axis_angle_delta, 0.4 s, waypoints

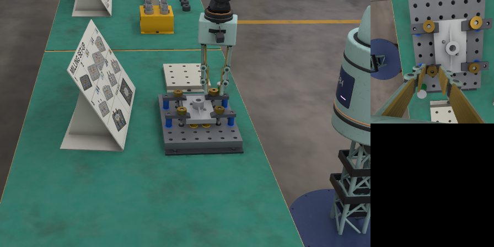R 606 40 99, 0 0 -100, 98 -21 -1, 38. Camera 902 1644 904, -11 -86 -50, -99 11 3

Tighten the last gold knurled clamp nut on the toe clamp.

position: -0.1 0.0 0.0; rotation: 0.00 -0.01 1.00 37.1
